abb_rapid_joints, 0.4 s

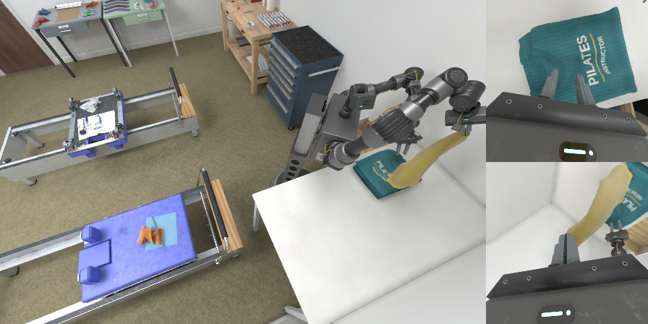R joints 169 15 -116 82 -76 44 73, 477 -144 1433, 60 10 -79, -80 13 -59, 3. L joints 112 34 -107 124 -50 -2 -72, 495 99 985, 25 -44 -86, -94 -32 -11, 33. Torso joints 675. Base. Camera -128 -1008 2081, -23 49 -84, 92 40 -2
T_ROB_R: MoveAbsJ [168.6,14.5,-116.0,81.8,-76.1,43.7,72.8], vmax, fine, tool0;
T_ROB_R: g_MoveTo 2.6;
T_ROB_L: MoveAbsJ [112.5,34.3,-106.8,124.0,-50.2,-2.0,-72.0], vmax, fine, tool0;
T_ROB_L: g_MoveTo 33.2;
Set_torso [675.4];
Set_base [0.0,0.0,0.0];

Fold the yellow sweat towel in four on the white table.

T_ROB_R: MoveAbsJ [168.6,14.7,-115.9,82.0,-76.2,43.6,73.0], vmax, fine, tool0;
T_ROB_R: g_MoveTo 0.0;
T_ROB_L: MoveAbsJ [112.6,34.2,-106.7,124.1,-50.2,-2.0,-71.8], vmax, fine, tool0;
Set_base [0.0,0.0,-14.4];
